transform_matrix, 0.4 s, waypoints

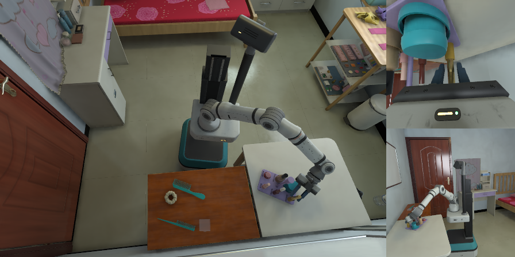R 538 490 72, 65 -45 -61, 57 82 0, 30. Base. Camera 739 -78 1194, -44 -2 -90, -9 100 2
matrix: -0.503 0.570 0.650 0.538 0.350 0.822 -0.450 0.490 -0.790 0.002 -0.613 0.072; gripper: 0.030
base: 0.000 0.000 0.000

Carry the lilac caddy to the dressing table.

matrix: -0.267 0.685 0.678 0.510 0.712 0.614 -0.340 0.511 -0.649 0.393 -0.652 0.144
